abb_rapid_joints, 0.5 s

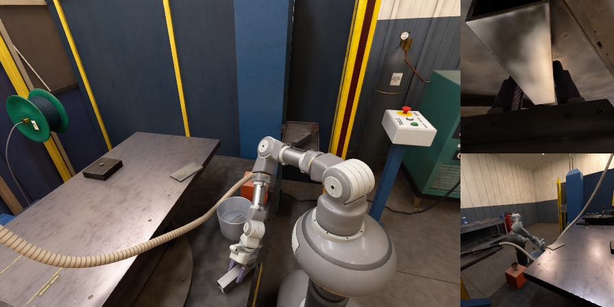R joints 46 95 37 120 15 -29 -117, 383 88 31, 28 41 -87, -83 55 -1, 44. Torso joints 87. Camera 179 644 983, 28 -81 -52, -95 -29 -6
MoveAbsJ [46.2,95.0,36.5,120.0,15.2,-29.3,-116.9], vmax, fine, tool0;
g_MoveTo 44.3;
Set_torso [87.0];

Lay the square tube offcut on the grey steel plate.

MoveAbsJ [48.1,79.1,40.8,131.2,21.0,-39.5,-114.1], vmax, fine, tool0;
g_MoveTo 34.2;
Set_torso [88.2];
